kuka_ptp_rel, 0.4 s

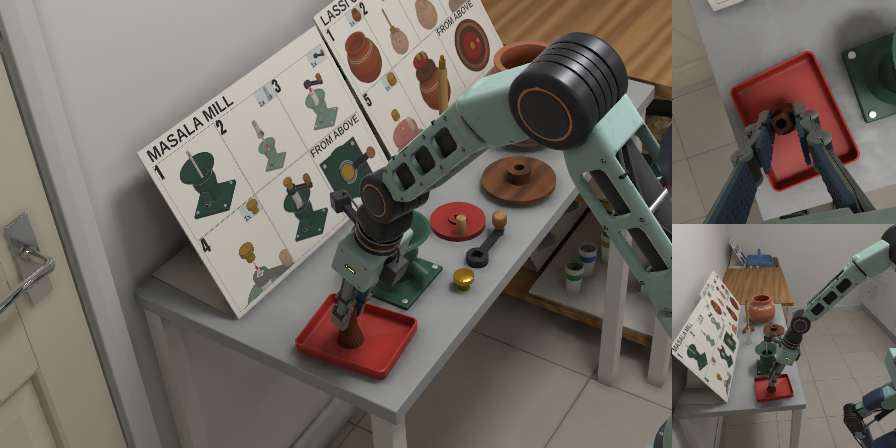R joints -17 30 -9 111 15 19 -13, 580 93 68, 35 6 -94, 17 -99 0, 23. Torso joints 329. Camera -358 805 1202, 62 -46 -64, -65 -75 -9

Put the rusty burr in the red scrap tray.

PTP_REL {A1 0.15, A2 0.07, A3 0.21, A4 0.27, A5 0.13, A6 -0.65, A7 -0.17}
GRIP(41.5)
